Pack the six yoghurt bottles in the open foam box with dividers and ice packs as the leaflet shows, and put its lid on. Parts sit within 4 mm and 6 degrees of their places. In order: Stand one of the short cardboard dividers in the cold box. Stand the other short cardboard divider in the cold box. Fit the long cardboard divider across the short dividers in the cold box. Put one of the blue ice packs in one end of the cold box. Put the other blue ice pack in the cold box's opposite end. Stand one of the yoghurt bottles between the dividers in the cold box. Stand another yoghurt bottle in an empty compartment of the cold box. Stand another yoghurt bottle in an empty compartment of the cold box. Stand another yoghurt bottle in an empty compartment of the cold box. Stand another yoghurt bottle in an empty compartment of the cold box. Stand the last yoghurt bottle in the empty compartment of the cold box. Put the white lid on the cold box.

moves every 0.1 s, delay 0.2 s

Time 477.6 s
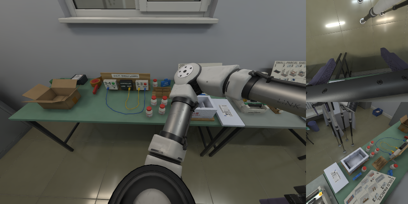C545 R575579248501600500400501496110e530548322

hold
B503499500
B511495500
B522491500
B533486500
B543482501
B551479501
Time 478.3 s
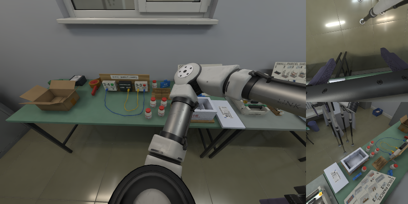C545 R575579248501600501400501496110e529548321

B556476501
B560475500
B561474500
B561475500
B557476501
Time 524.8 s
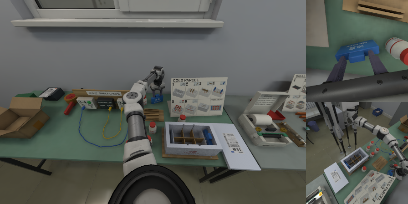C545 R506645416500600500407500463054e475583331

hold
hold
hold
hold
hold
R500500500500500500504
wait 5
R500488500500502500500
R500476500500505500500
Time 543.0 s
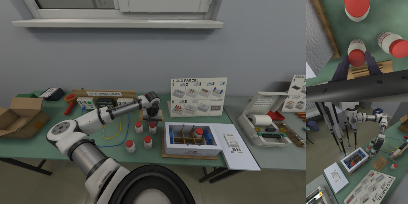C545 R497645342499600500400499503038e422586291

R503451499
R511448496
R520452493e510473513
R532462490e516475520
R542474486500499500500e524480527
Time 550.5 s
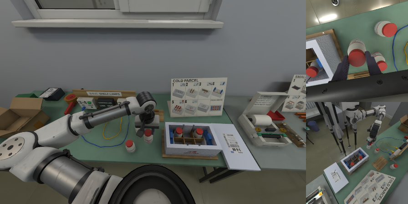C545 R492624318499600500400499502038e413573272

R544481497e526478543
R548490496e531479545
R550496496
R550499495
R547500496
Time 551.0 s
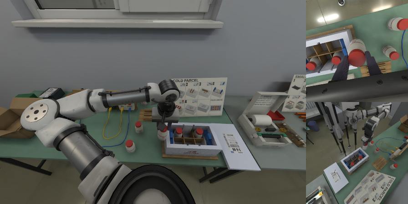C545 R513612316499600501400499503038e424560292

R543500496
R533501497
R522502498
R511502499
hold
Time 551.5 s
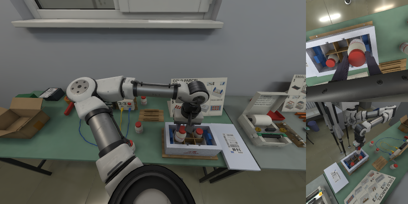C545 R535612314499600501400499503038e444555312

hold
R499499500500499500500
hold
hold
R501509500e501500501
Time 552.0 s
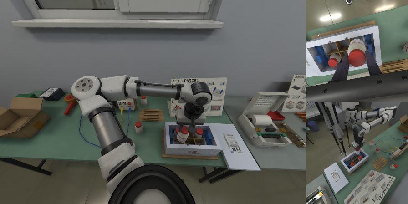C545 R537613314500600501400500502038e446555314

R501519499500501500500
R501527499
R500532499
R499533500
R500530500e502512504
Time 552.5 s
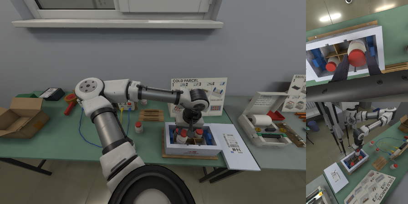C545 R538622314500600501400500503038e447557315

R500529500e503511504
R500528500e501512504
R500523500
R500516500500500500511
R500508499
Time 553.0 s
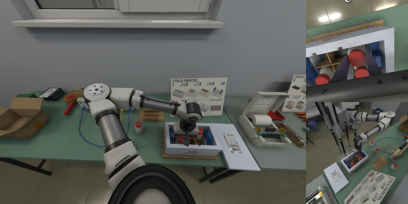C545 R537638314500600501400500503038e448564317

hold
hold
hold
hold
R498486501
R495472503500500500509
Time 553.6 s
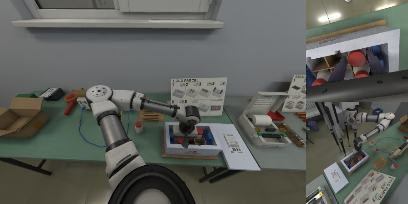C545 R537641314500600501400500503049e448567318

R482468509
R469474515
R458483520e460493464
R453491523e461498461
R450497524500500500500e464504460
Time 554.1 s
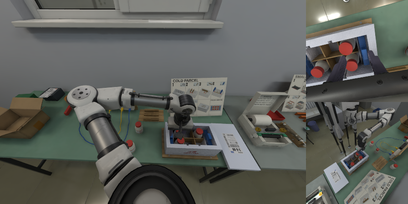C545 R528628318500600501400500503058e440562311

R450499524e468506461
R450500524e473506463
R450500524e478506466
R450501524e482504469
R450502524
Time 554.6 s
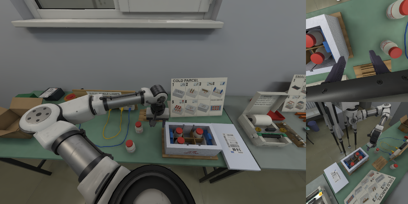C545 R501627331500600500400500503058e422563290

R453509522
R459517520
R471519514
R483517508e497507495
R493510504e498502497
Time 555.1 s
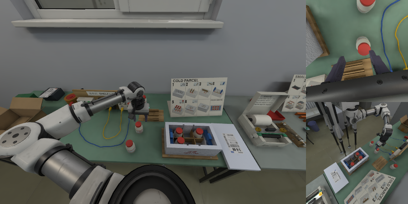C545 R476631342500600500400500502058e414568276

hold
hold
hold
R500512500
R499523499
